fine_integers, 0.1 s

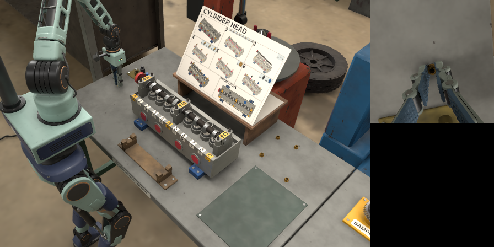R 413 264 22, 0 0 -100, -6 100 0, 13. Base. Camera -246 -980 1120, 46 53 -71, 75 -66 0
41277,26386,2245,871,-31379,22,1301,0,0,0

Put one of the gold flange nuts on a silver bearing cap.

41283,26313,2452,939,-31378,21,0,-3,2,0
